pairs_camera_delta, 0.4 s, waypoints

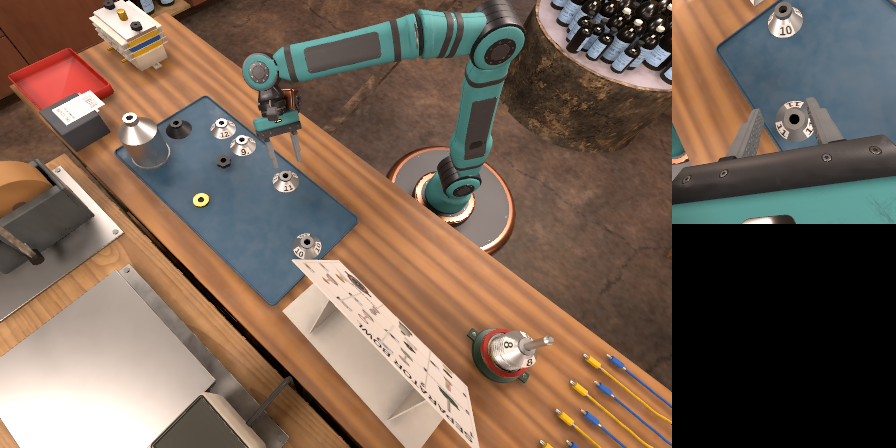R -131 -170 955, 20 89 42, -91 32 -25, 54. Base. Camera 874, 8 -46 -88

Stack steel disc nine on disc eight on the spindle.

position x=-137 y=-94 z=+64 rotation rx=-0.1 ry=-0.1 rz=+0.6 | base forward=+0 left=+0 turn_left=+0.0
